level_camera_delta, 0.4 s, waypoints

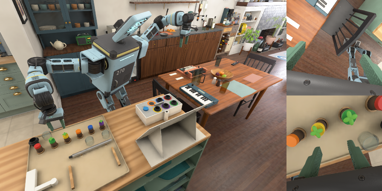R -493 650 574, 1 100 0, -94 0 -35, 52. L 365 367 1306, 0 100 0, -59 0 -81, 110. Base. Camera 756, 1 58 81, 100 -1 0

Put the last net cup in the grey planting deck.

R359521453500512501500 L500500500 B500500500
